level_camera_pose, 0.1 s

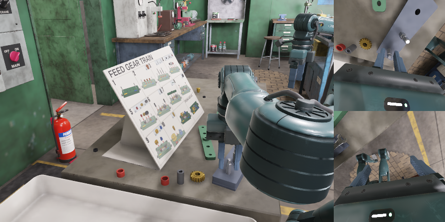R 478 286 941, 0 100 0, 61 0 79, 110. L 141 363 525, 0 100 0, 98 0 -19, 24. Base. Camera 1274, -1 39 92, 100 2 0
R620571485500600500561500579110 L535591381500600500598500481024 B500500500

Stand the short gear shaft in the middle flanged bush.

R619571485 L535592381500600500598500481024
